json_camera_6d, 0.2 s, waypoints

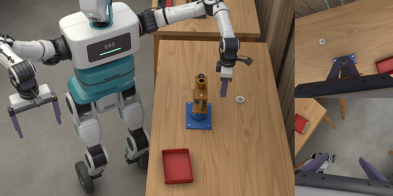R -380 102 1484, 2 71 70, -89 33 -31, 128. L 338 -29 1864, 2 71 71, -18 70 -69, 28. Camera 2301, -2 -71 -70
{"right": {"position": [-0.380, 0.102, 1.484], "rotation": [0.452, 0.620, -0.641, -0.892, 0.332, -0.307], "gripper": 0.128}, "left": {"position": [0.338, -0.029, 1.864], "rotation": [0.984, 0.110, -0.141, -0.177, 0.699, -0.693], "gripper": 0.028}}

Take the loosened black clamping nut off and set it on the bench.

{"right": {"position": [-0.380, 0.102, 1.484], "rotation": [0.450, 0.621, -0.642, -0.893, 0.331, -0.307], "gripper": 0.128}, "left": {"position": [0.355, -0.012, 1.889], "rotation": [0.944, 0.214, -0.252, -0.329, 0.668, -0.667], "gripper": 0.000}}
